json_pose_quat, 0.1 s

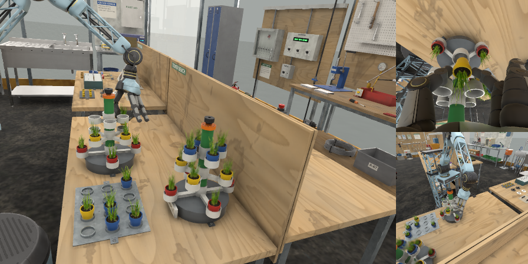R 628 -308 978, -25 -12 -96, 41 -91 1, 41, tips 0 -33 176, 30 109 169, 0 31 178, -30 105 172. Camera -14 -1368 1408, 69 62 -37, 69 -72 10
{"arm": {"position": [0.628, -0.308, 0.978], "rotation": [0.033, 0.969, 0.205, -0.134], "gripper": 0.041, "thumb": [0.000, -0.033, 0.176], "index": [0.030, 0.109, 0.169], "middle": [0.000, 0.031, 0.178], "ring": [-0.030, 0.105, 0.172]}}

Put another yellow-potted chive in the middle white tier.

{"arm": {"position": [0.623, -0.306, 0.969], "rotation": [0.030, 0.969, 0.203, -0.136], "gripper": 0.026, "thumb": [0.000, -0.027, 0.175], "index": [0.030, 0.111, 0.168], "middle": [0.000, 0.024, 0.176], "ring": [-0.030, 0.111, 0.168]}}
